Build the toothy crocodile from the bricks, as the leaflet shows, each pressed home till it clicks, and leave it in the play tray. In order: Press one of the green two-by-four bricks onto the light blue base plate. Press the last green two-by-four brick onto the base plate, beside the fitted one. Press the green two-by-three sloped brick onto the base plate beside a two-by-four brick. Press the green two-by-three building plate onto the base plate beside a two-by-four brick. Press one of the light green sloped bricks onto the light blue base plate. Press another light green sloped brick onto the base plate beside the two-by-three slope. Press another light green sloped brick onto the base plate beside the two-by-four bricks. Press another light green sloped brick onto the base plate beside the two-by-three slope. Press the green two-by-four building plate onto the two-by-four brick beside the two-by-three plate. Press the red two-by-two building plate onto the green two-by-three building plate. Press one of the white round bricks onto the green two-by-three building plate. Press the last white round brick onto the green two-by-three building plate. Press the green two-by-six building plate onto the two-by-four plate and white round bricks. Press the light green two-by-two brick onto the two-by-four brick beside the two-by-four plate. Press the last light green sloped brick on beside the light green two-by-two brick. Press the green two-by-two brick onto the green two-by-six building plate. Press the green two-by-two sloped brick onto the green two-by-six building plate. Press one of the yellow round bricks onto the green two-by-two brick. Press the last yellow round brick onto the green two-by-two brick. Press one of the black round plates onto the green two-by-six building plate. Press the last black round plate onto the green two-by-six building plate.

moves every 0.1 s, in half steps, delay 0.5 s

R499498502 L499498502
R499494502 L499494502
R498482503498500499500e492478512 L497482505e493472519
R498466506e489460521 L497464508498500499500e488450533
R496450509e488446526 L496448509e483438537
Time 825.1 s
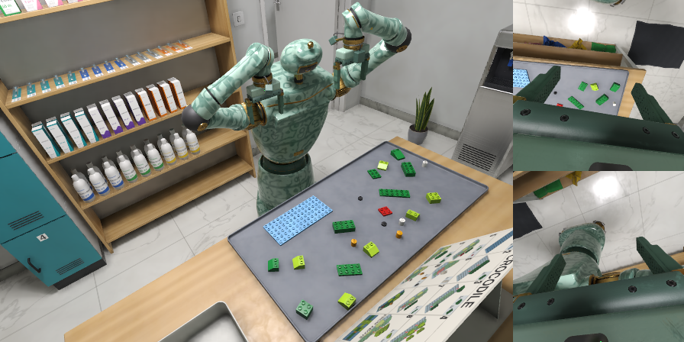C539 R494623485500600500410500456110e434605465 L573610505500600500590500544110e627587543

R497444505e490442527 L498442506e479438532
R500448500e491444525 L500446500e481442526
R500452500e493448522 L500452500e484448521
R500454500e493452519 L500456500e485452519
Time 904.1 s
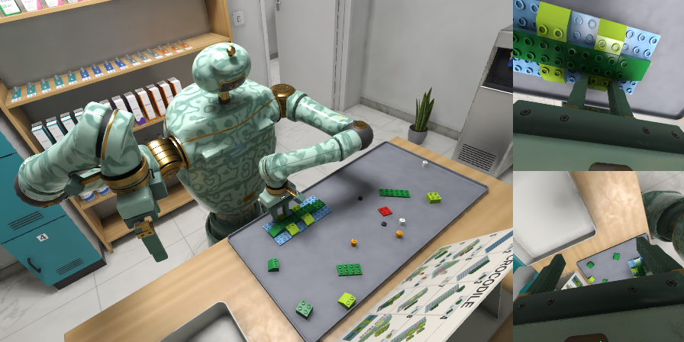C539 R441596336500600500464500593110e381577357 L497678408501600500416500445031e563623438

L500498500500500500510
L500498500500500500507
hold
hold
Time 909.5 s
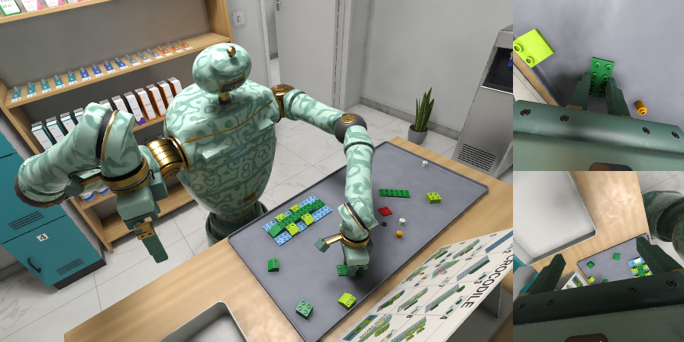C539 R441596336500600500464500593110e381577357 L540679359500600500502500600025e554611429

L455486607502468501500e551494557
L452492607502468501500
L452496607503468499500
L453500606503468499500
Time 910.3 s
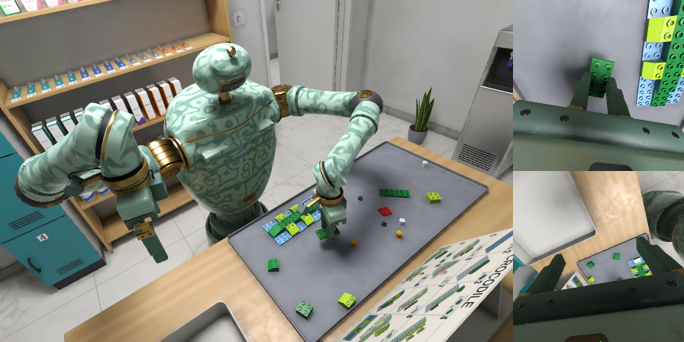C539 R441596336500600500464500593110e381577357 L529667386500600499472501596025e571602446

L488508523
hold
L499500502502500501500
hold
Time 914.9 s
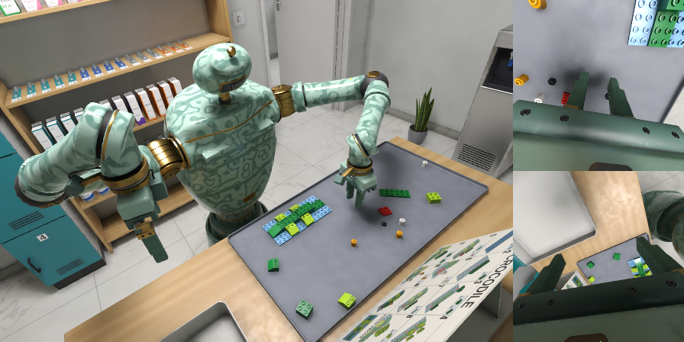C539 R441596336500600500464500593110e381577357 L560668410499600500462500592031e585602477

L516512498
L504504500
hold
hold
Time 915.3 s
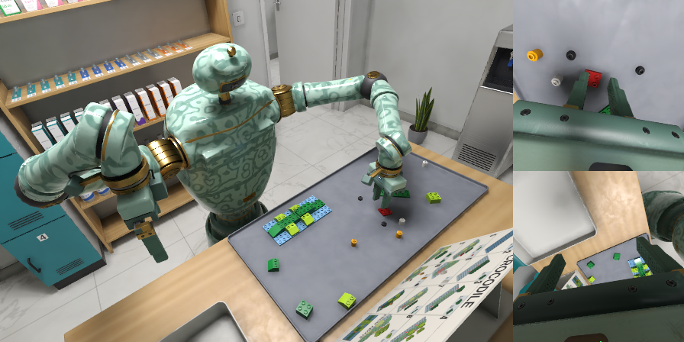C539 R441596336500600500464500593110e381577357 L579671409499600500471499596031e586603481

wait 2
L500512500500502500500
L500524500
L500526500
L500520500
L499514502
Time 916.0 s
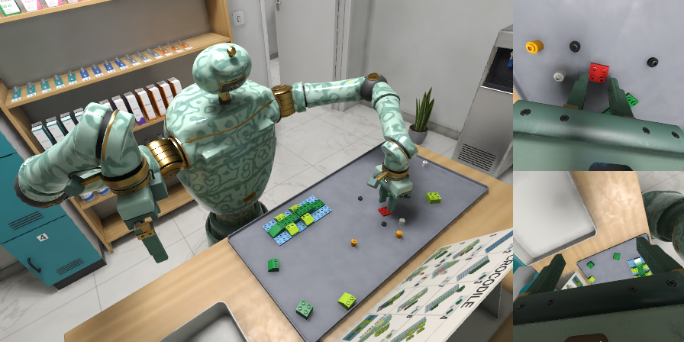C539 R441596336500600500464500593110e381577357 L583674408500600500473500596031e586604480

hold
L501502503
hold
L500500500500500500469
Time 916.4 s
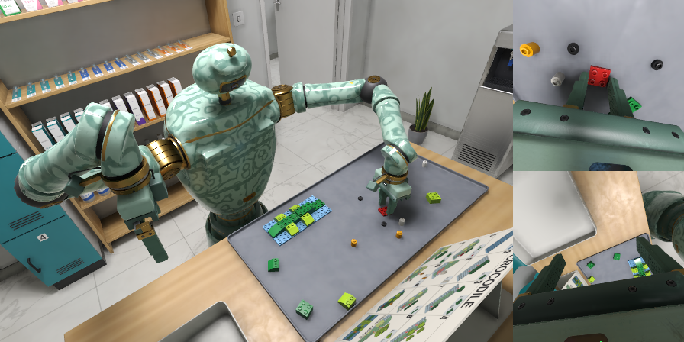C539 R441596336500600500464500593110e381577357 L583678408500600500474500596031e586606480

L500500500
hold
hold
hold
hold
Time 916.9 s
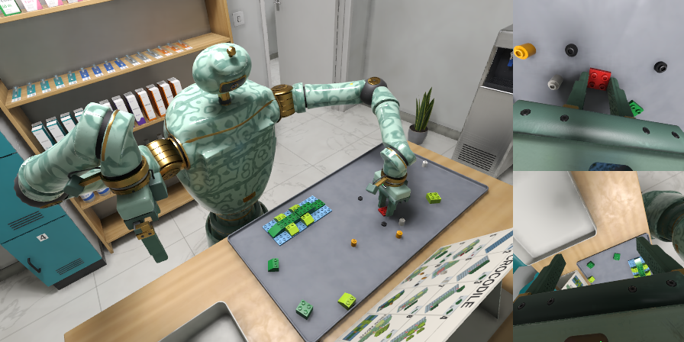C539 R441596336500600500464500593110e381577357 L583679408500600500474500596031e586607480

hold
hold
L499500502
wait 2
L499480502
L495460504
L472450506500496500500
L445456512500490500500
L423468517500486500500
L412478519500484500500
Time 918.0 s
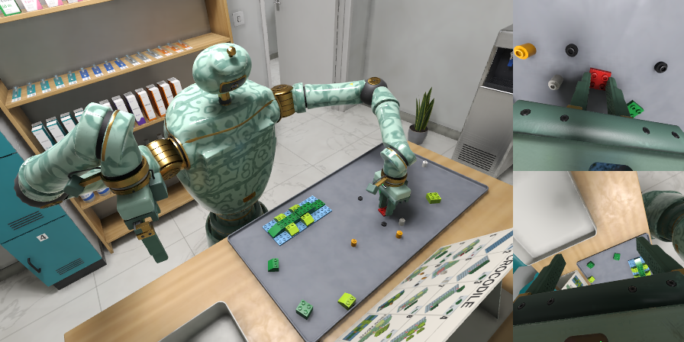C539 R441596336500600500464500593110e381577357 L583679408500600500474500596025e586607480

L403486521502484501500
L400490522502484501500
L400494522501484503500
L400496522501484503500
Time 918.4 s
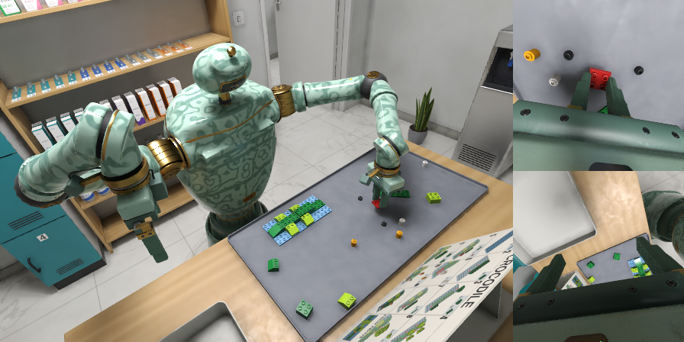C539 R441596336500600500464500593110e381577357 L575670410501600500469501595025e586603481

L399498523502484501500
L403498521500484500500
L419502519500486500500
L438506515499490502500
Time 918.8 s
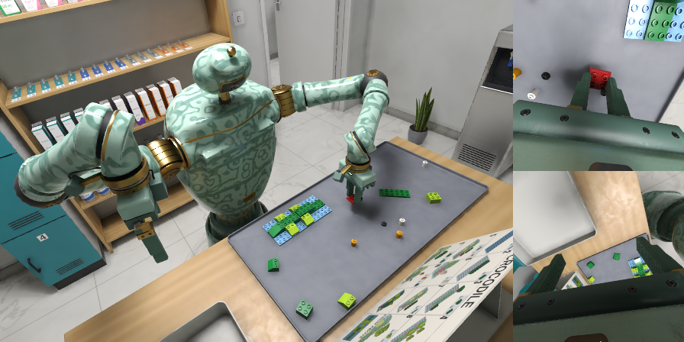C539 R441596336500600500464500593110e381577357 L555667415501600500458500591025e586602481

L464510508
L486514503
L499524502502500501500
L500528500
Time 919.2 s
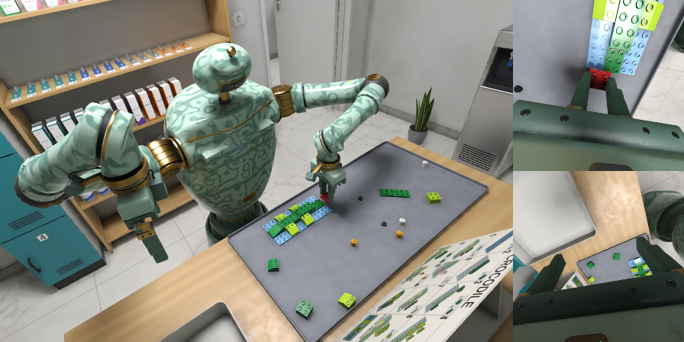C539 R441596336500600500464500593110e382577357 L535667419501600500448501585025e584603473

L500518500
hold
hold
hold
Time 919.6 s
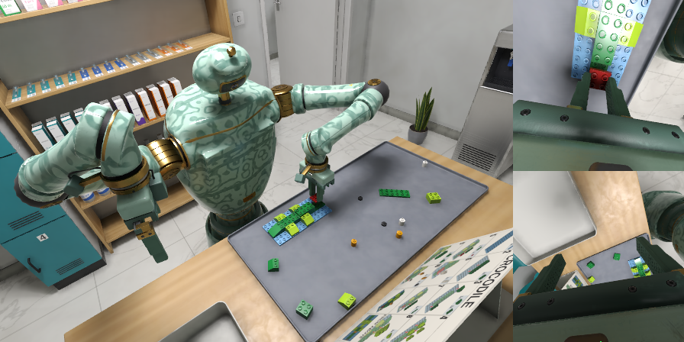C539 R441596336500600500464500593110e381577357 L528670421500600500445500584025e583605469

hold
L495506497498500499500
L492512495
L492510497498498499500
L498506499
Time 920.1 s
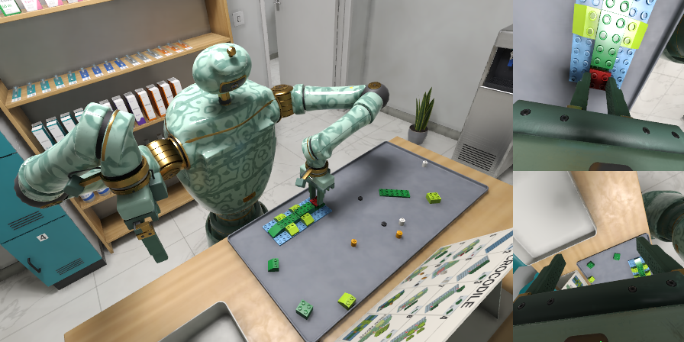C539 R441596336500600500464500593110e381577357 L529673421500600500445500584025e583607468

L500506500
L499506502
L499510502
L499516502
L499520502
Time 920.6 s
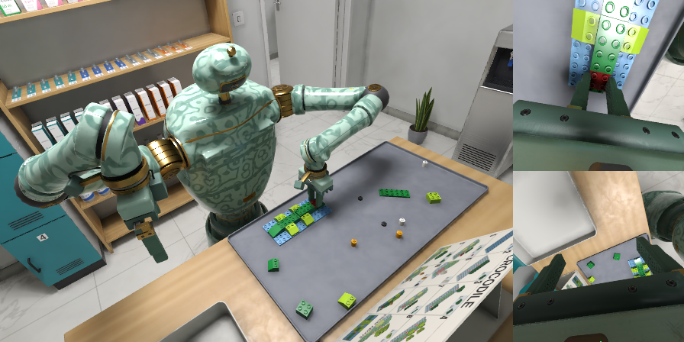C539 R441596336500600500464500593110e381577357 L527675420501600499445501583025e583608466

L499522502
hold
hold
L499510502
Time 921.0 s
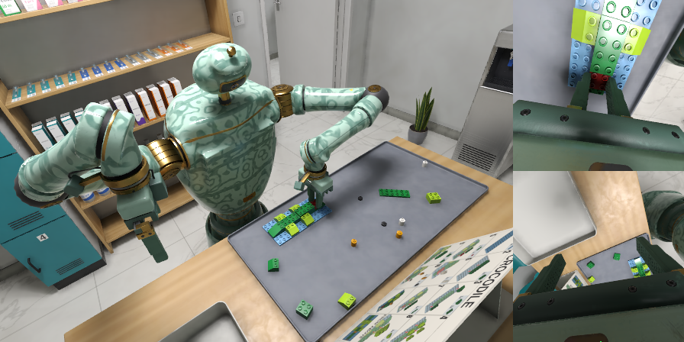C539 R441596336500600500464500593110e381577357 L528676420501600499445501583025e583609466

L499500502
L499498502
hold
hold
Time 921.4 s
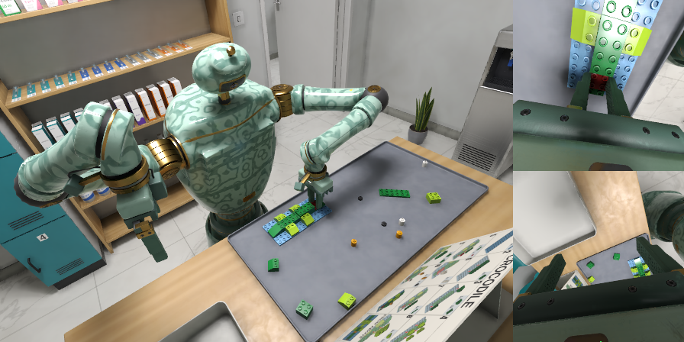C539 R441596336500600500464500593110e382577357 L528677420500600499445501583025e583609466

hold
hold
hold
L499498502500502500510
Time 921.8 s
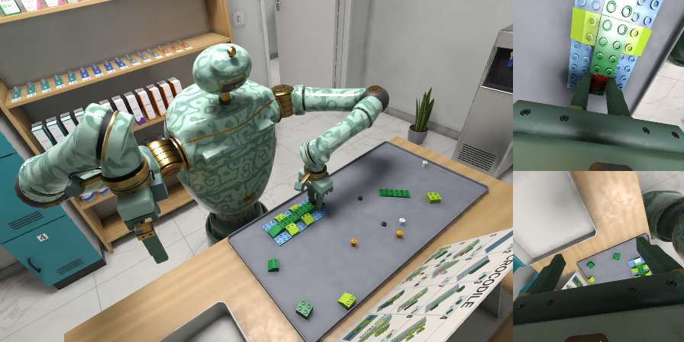C539 R441596336500600500464500593110e381577357 L528677420501600499445501583025e583609466

hold
hold
L500500500
L500488500
L500468500
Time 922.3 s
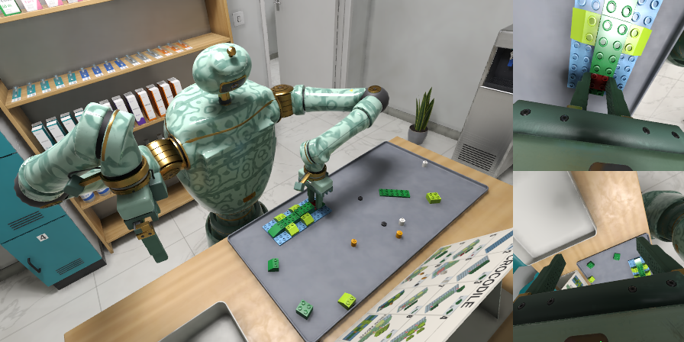C539 R441596336500600500464500593110e381577357 L527677420501600499444501583025e583609466

L516460494
L547468483
L573480471
L589488465
L598494463
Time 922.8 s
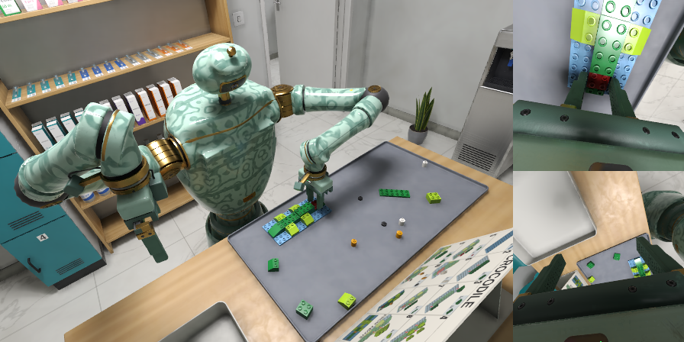C539 R441596336500600500464500593110e381577357 L527676420501600499445501584035e583608466

L599496461500500500500
L599498461500500500480
L599502461
L600504462
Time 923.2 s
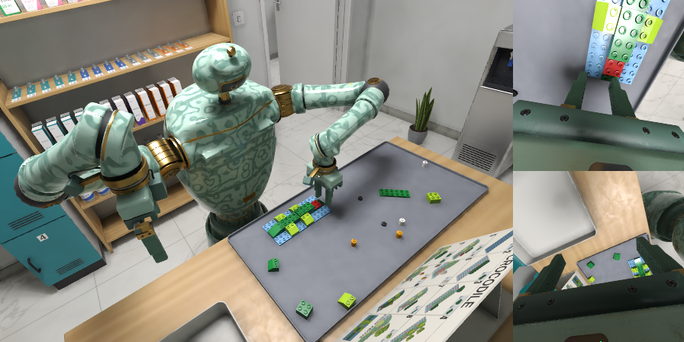C539 R441596336500600500464500593110e381577357 L536669416500600499445501584035e584604471

L599504461
L598508463
L592510464
L576514471
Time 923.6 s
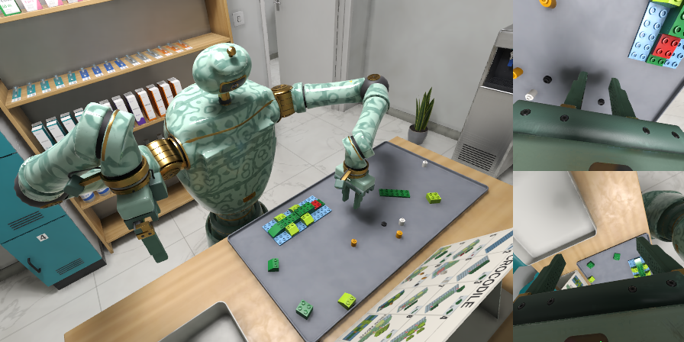C539 R441596336500600500464500593110e381577357 L557668408499600500445500584023e585603475

L552516479
L528514490
hold
hold
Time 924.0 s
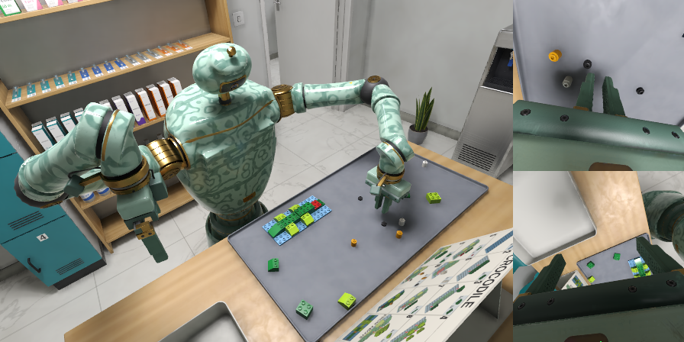C539 R441596336500600500464500593110e381577357 L578669400499600500445500584015e584604472

L500500500
L500500500
hold
L499502502
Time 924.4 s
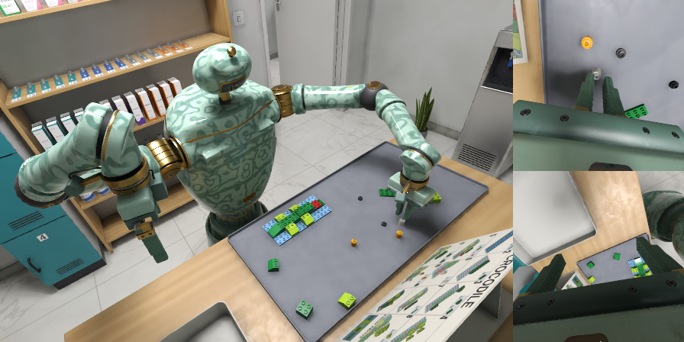C539 R441596336500600500464500593110e381577357 L590672395499600500445500584015e583606467

L500508500
L500514500
L500518500
L499516502
L499510502
